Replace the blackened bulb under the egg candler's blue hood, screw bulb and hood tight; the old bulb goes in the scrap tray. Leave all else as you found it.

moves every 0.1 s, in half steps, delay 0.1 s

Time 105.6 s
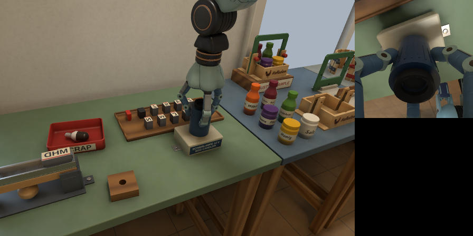C533 R520590390500600500585500448050t500467646i529516646m471515646e562468342

R501500499500502500500t500496500i504503500m497503500
R501500499500456500500
R500500500500416500500i501501500m498501500
R500500500500398500500i501501500m498501500
R500500500500396500500t500499500
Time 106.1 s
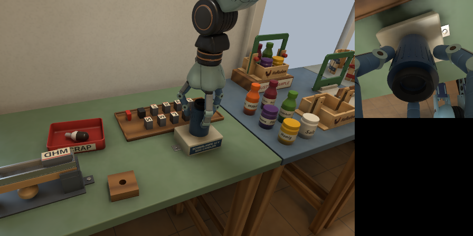C533 R521590390500600500598500479059t500463646i533518646m467518646e562468342

R500500500500394500500m499501500
R500500500500394500500t500498500
R500500500500396500500
R500500500500394500500m500501500
R500500500500396500500
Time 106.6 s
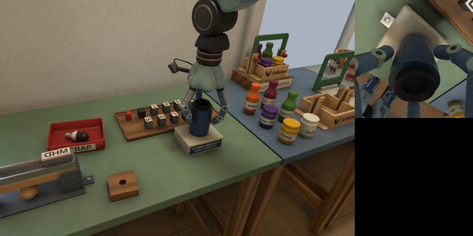C533 R521590390500600500571500571061t500461646i534519646m466519646e562468342

R500500500501396499500
R500500500501396499500
R500500500500396500500
R500500500500394500500
R500500500500396500500
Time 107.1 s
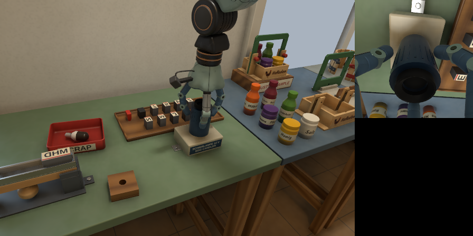C533 R521590390500600500480500598062t500461646i534519646m467519646e562468342

R500500500500394500500
R500500500500394500500
R500500500501394499500
R499500501501394499500
R499500501500396500500
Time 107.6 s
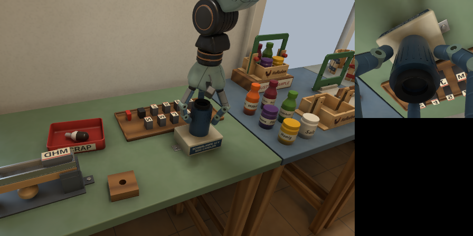C533 R521590390500600500411500545062t500461646i534519646m467519646e562468342

R500500500500398500500t500504500i496498500m504498500
R501500499501418499500
R500500500501440499500t500504500m504498500
R500500500500468500500t500504500i496498500m499500500
Rt500504500m499500500
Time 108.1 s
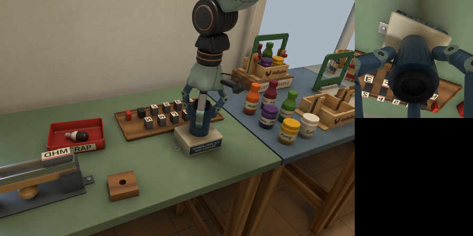C533 R521590390500600500407500463054t500465646i530517646m470518646e562468342

Rt500499500i500500501m501499500
Rt500511497i486491495m517491495
R500500500500506500500t500523491i471483485m531482486
R500500500500542500500t500532485i463478475m538478476
R501500499500582500500i464479477m537478477
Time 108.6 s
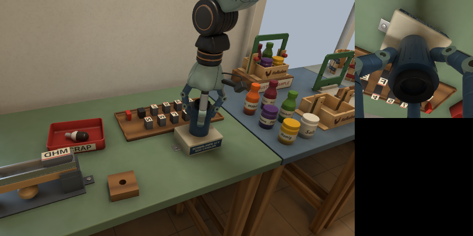C533 R521590390500600500407500463049t500467646i528516646m471517646e562468342

R501500499500600500500t500530486
R500500497499604501500
R500498497499606501500m536477477
R499498499499606501500
R499500499499604501500
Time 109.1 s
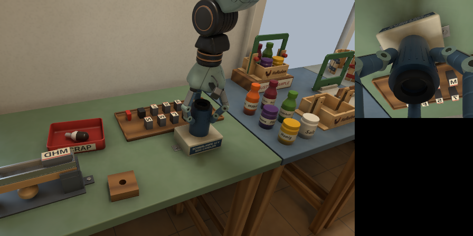C533 R520590390500600500418500557048t500468645i527516646m472518646e562468342

R499500499499602501500
R499498499500604500500
R499498499500604500500
R500500500499602501500
R500500500499604501500
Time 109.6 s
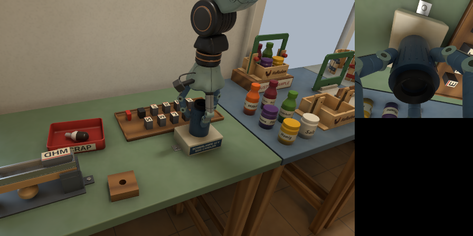C533 R520591390501600500501500600048t500468645i528516646m472518646e562468342

R500498500499602501500m535476477
R500498500501604501500
R500500500501604501500
R500500500499602501500
R500498500499582501500
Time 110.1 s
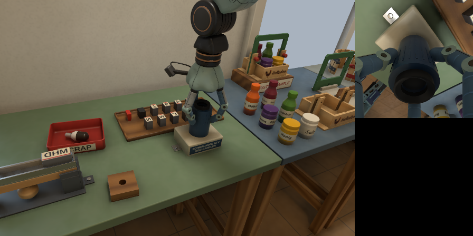C533 R520591390500600500583500556048t500468645i528515646m472518646e562469342

R499498501501562501500i462481477m534475478
R499498501501548501500
R499498501500544500500
R500498503500538500500i461484476m531472478
R500498503500530500500i459487476m529469478
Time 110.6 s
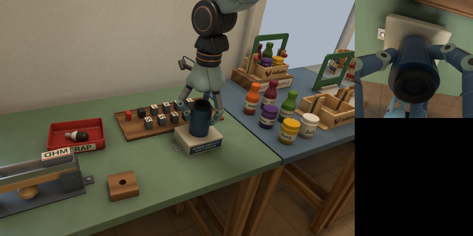C533 R520591390500600500599500510048t500468645i530511646m475521645e562469342

R500498503501518501500i458489476m527467478
Ri457491477m526464478
Ri456493477m525463478
hold
Rt500523491i464492483m523470484
R500498503500504500500t500508498i488497497m509491497
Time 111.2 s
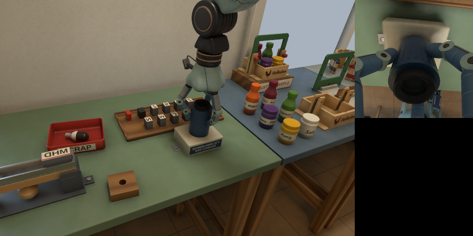C533 R520591390500600499600500499050t500467646i532508646m477524645e562468342

R500498503500502500500t500499500i501500500m499500500
R500498503501500499500t500497500i502502500m497501500
R500496503t500496500i504503500m496502500
R500490500t500483500i514513500m483505500
R500480500t500471501i522520501m468510500
R501464499500502500500t500463500i528523501m465512500
R501450499499504501500t500470500i526520500m470512500
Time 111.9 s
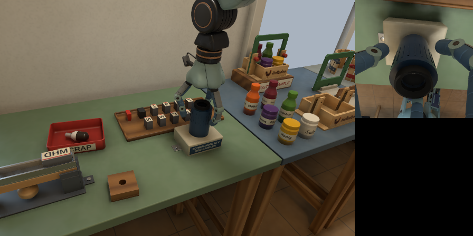C533 R520588390500600500600500499084t500449647i544520647m460529647e562467341

R501438499496506504500t500482499i517513499
R501436499495506509500t500493500m492503500
R504442498491508516500t500497500
R505454497487510523500t500499500
R508462497486510531500
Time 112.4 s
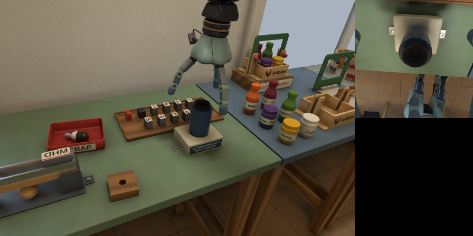C533 R521572390491599495599509492142t500418647i571541646m429541647e571458336

R508470497489512536500
R510472495494514537500
R508470494498516538500
R508470491501516535500
R508472491505518531500
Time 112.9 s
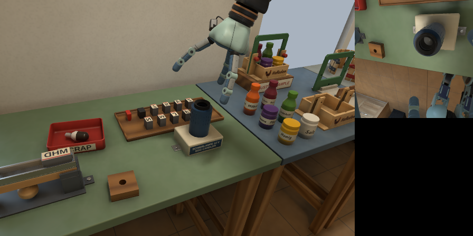C533 R522563388458590493589540479142t500418647i571541646m429541647e582451332

R507472493509518526500
R507472493510518525500
R507472493511520523500
R507472493514520520500
R505472491514518515500
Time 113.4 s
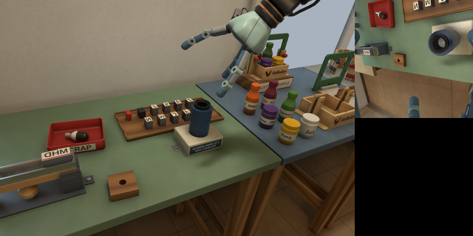C533 R523555387438578510572562470142t500418647i571541646m429541647e589444323

R505472491515518513500
R505472491513518512500
R505472491513516509500
R502474494512514508500
R502478494510512506500
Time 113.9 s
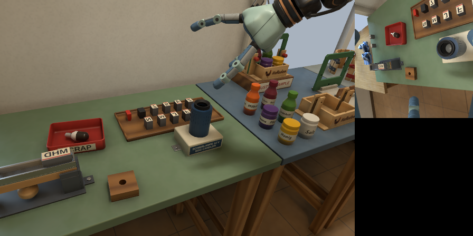C533 R525547385433568530560573468142t500418647i571541646m429541647e593439313

R503486497507508504500
R501492499504504501500
R501496499501502501500
hold
R500500500
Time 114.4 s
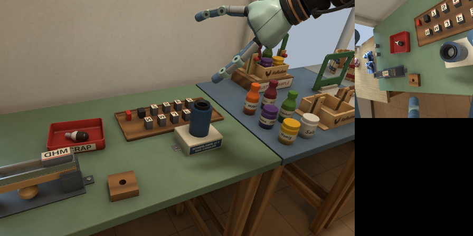C533 R525544384433564537556576468142t500418647i571541646m429541647e594438310

hold
hold
hold
hold
hold
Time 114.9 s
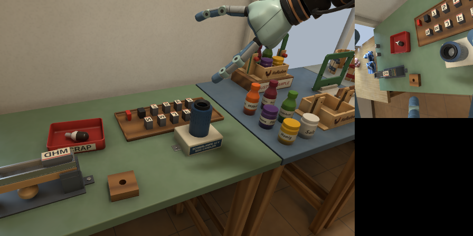C533 R525544384433564537556577468142t500418647i571541646m429541647e594438310

hold
hold
hold
hold
hold
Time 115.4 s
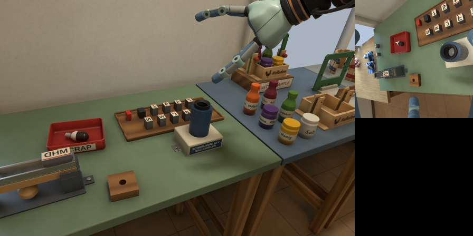C533 R525544384433564537556577468142t500418647i571541646m429541647e594438310

done
